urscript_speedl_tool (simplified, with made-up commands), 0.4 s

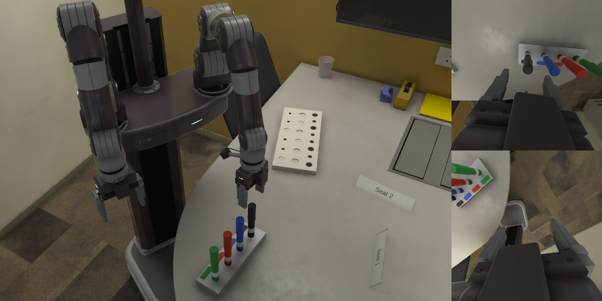R -283 866 776, 0 100 0, -84 0 -54, 94. L 63 973 914, 1 100 -1, -65 0 -76, 73. Base. Camera 1184, -1 65 76, 100 1 0

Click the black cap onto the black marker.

right: speedl(in_tool([-0.001, 0.000, 0.000, 0.00, 0.00, 0.00]), a=5)
right: rq_move(0)
left: speedl(in_tool([-0.060, -0.037, -0.145, 0.00, 0.00, 0.00]), a=5)
left: rq_move(37)
set_base([0.000, 0.000, 0.000])
